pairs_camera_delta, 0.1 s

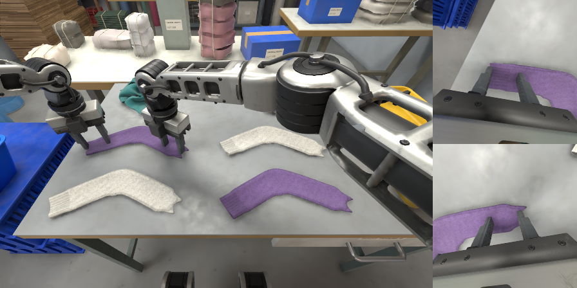R -125 4 536, 0 66 75, 88 37 -31, 48. L -353 -7 546, 0 66 76, 92 -29 25, 49. Base. Head 0 49. Camera 1158, 0 -66 -75

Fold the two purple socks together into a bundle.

R: position x=+1 y=+11 z=+12 rotation rx=-0.4 ry=+0.3 rz=-0.3 grip=+1 | L: position x=+0 y=+10 z=+10 rotation rx=-0.3 ry=+0.4 rz=+0.0 grip=-3 | base forward=+0 left=+0 turn_left=+0.0 | head pan=-0.1 tilt=+0.2
